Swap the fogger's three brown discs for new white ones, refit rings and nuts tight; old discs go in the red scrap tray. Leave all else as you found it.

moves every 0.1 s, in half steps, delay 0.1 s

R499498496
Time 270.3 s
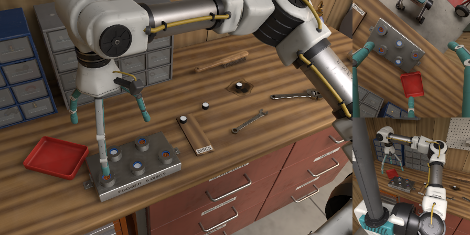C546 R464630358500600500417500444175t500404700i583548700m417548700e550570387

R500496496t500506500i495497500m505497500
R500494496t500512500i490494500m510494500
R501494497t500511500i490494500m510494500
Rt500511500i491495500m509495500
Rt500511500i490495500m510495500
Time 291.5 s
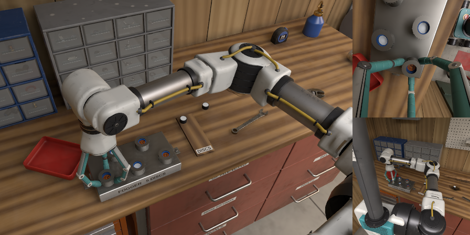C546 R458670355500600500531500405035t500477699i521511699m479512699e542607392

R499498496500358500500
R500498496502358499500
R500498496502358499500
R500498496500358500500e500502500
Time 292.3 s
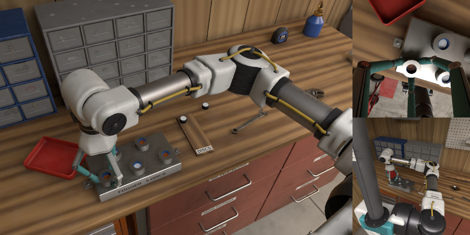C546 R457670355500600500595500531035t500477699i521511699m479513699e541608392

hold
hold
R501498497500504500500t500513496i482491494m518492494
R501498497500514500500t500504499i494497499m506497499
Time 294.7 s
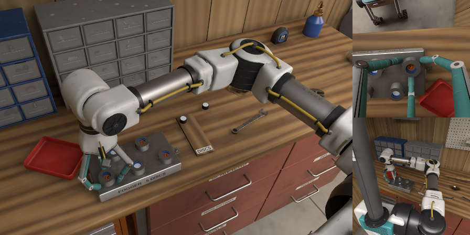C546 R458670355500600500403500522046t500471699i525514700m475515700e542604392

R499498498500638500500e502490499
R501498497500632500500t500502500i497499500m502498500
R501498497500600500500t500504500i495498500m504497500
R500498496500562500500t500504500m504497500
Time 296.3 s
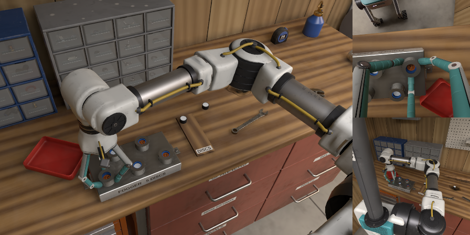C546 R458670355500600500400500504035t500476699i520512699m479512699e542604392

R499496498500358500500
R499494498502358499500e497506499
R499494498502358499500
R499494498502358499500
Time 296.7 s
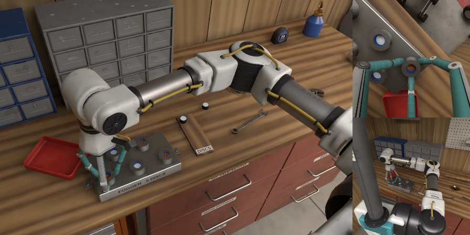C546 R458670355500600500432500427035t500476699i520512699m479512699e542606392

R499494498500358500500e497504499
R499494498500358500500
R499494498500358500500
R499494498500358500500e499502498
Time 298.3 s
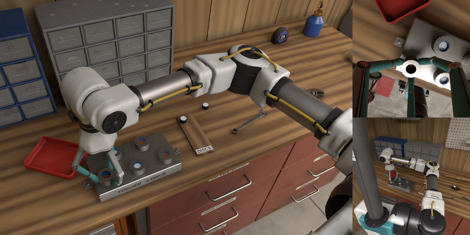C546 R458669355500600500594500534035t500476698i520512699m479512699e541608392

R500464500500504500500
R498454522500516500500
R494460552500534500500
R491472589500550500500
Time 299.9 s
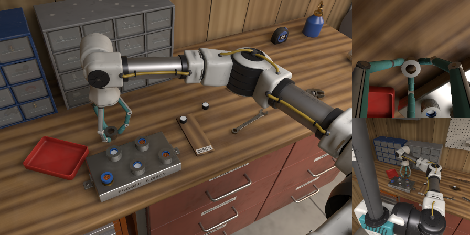C546 R453679401500600500576500435035t500476698i520512699m479512699e545612395

Rt500499500i501500500m499500500
Rt500499500i501501500m499501500
Rt500499500i501501500m499501500
Rt500498500i502501500m498501500
Rt500497500i502501500m498501500
Ri503502500m498501500
Rm498501500
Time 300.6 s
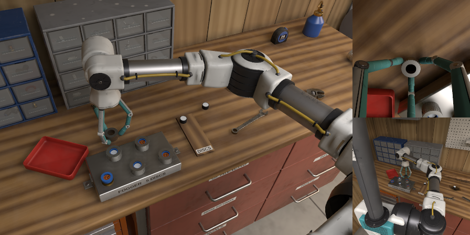C546 R453680401500600500575500434043t500472699i523514699m476514699e545613395

Ri502501500
Rt500499501
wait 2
R501480497
R500460496
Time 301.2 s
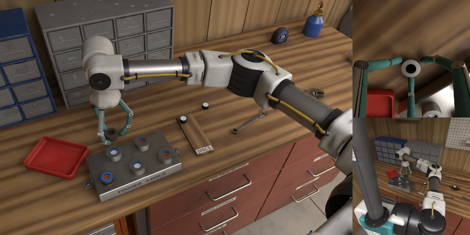C546 R453680401500600500575500434048t500470700i526515699m474515699e545613395

R502434489
R501418476t500503500i498499500m502499500e492456495
R505416451t500503499i497498499m503498499e494454496
R507424424t500507498i492495498m509495498e499460496
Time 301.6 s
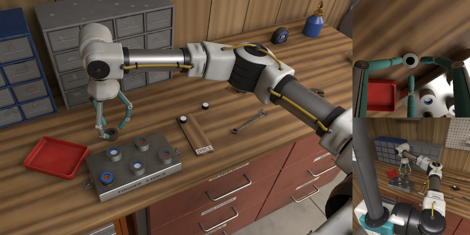C546 R453669399499600500575500434045t500472700i525515699m475514699e545608395

R510450398t500501500i501500500m500501500e497476497
R512474380t500503500i497498500m503498500e494490496
R512492369t500499501i502501501m498501501e491500493
R513498366e485502489
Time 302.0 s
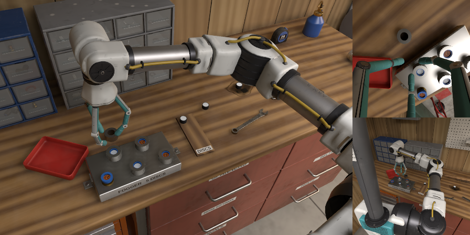C546 R455661381499600500575501434036t500476699i521512698m479512699e545603395

R512504371e479502485
R512512382
R507526414
R504536445
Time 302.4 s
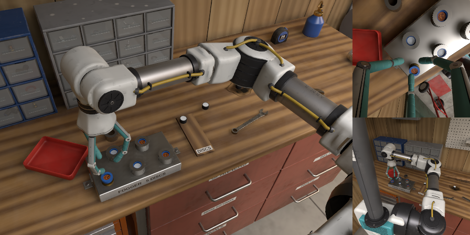C546 R457663360499600500575501434039t500475699i522513699m478513699e543603393

R503536475
R500528489
R500516496
hold
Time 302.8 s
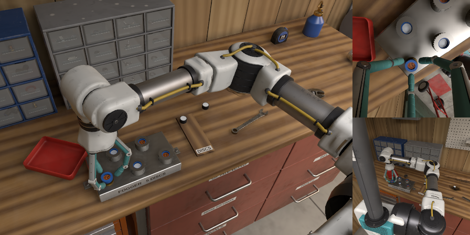C546 R457668355500600500575500434039t500475699i522513699m478513699e542606392

hold
Rt500503500i498499500m502499500
Rt500505500i497498500m504498500
Rt500505500i497498500
Rt500505500i497498500m504498500
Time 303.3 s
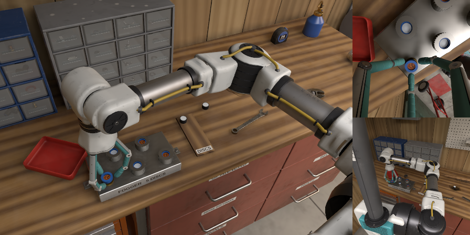C546 R458669355500600500575500434034t500478699i521512699m480512699e542607392

Rt500505500i497498500m504498500
Rt500505500i497498500m504498500
Rt500502499i498499499m502499499
Rt500506498i493496498m507495498
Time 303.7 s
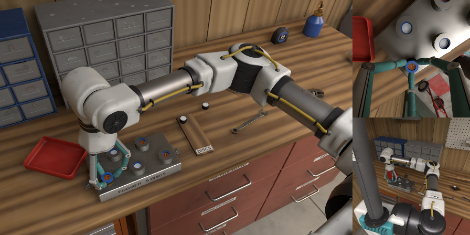C546 R458669355500600500575500434027t500482700i519510699m483510700e542607392

Rt500508497i490494497m510493496
R499494498
R499488498i491495497m510494497
R499480498
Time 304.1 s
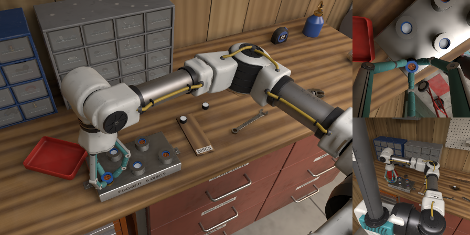C546 R458669355500600500575500434025t500483699i518510699m484509699e542607392

R500476496
R500480496
hold
hold
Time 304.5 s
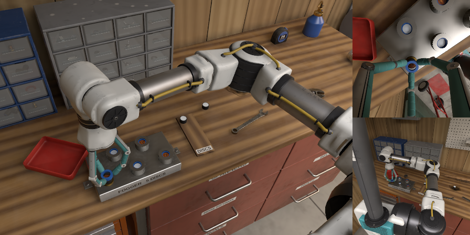C546 R458666355500600500575500434025t500483699i518510699m484510699e542605392

hold
R502486512
R508476531
R514474565
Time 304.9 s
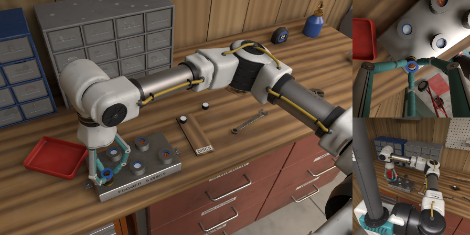C546 R458664356500600500576500434025t500483699i518510699m484510699e542605392

R521480593
R526488612
R529492620e550498534
R530496621e546498531
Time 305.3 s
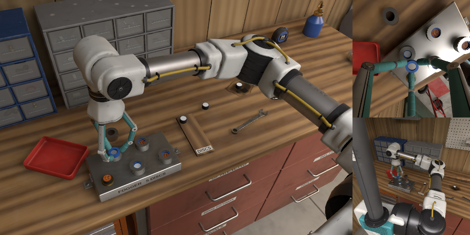C546 R461661373500600500575500434025t500483699i518510699m484510699e548604397

R528498622e542498527
R528504618502500499500
R526512612
R524536596
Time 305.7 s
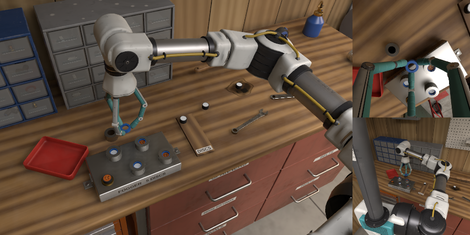C546 R466662395500600500575500434025t500483699i518510699m484510699e556604402

R518562581
R512580553
R508580531
R502562510
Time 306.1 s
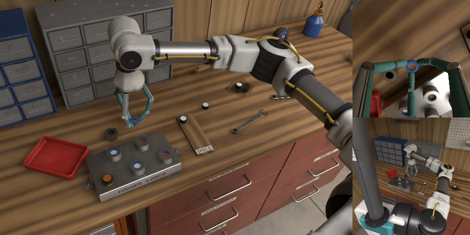C546 R469673408500600500575500434025t500483699i518510699m484510699e561609405

R501542502
R499526498
R500518496
hold
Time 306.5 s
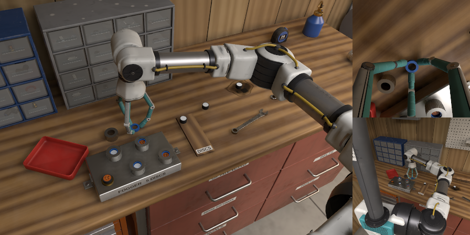C546 R470681409500600500575500434025t500483699i518510699m484510699e562614405

hold
R499504498
Re498496501
hold
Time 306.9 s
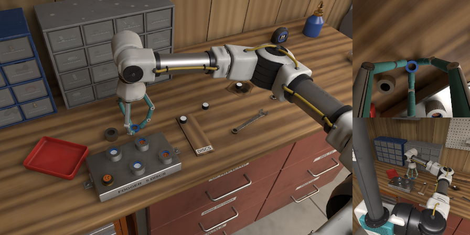C546 R470681409500600500575500434025t500483699i518510699m484510699e562615405

hold
hold
R501500497
R501496497t500505499i492496498m507496498
Rt500502499i497499499m502499499
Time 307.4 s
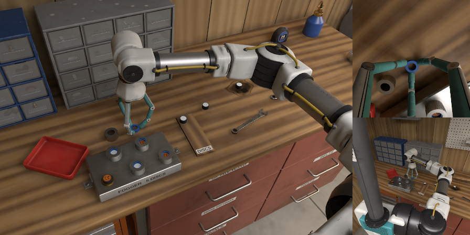C546 R470681409500600500575500434025t500483699i518510699m484510699e562614405

Rt500499500i501500500m500501500
Rt500499500i501501500m499501500
Rt500498500i502501500m499501500
Rt500498500i502501500m498501500
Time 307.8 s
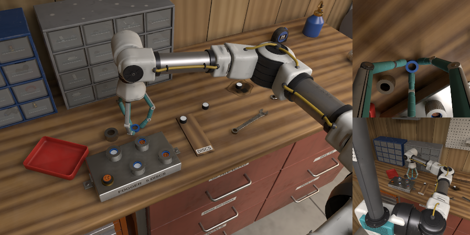C546 R470681409500600500575500434029t500481699i519511699m483511699e562614405

Rt500494500i504502500m496502500
Ri502501500
Rm497501500
Rt500499500
